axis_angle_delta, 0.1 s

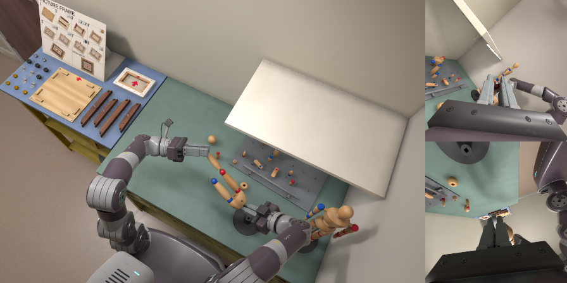R 342 -133 217, 10 81 -57, -98 19 10, 7. L 419 70 345, 37 -93 9, -73 -23 65, 16. Base. Camera 57 -154 1284, 39 21 -90, 49 -87 0

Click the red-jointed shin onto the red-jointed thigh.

right position: 0.0 0.0 0.0; rotation: 0.95 -0.31 0.00 0.2; gripper: 0.0
left position: -0.1 -0.5 -0.4; gripper: 0.0
base: 0.0 0.0 0.0
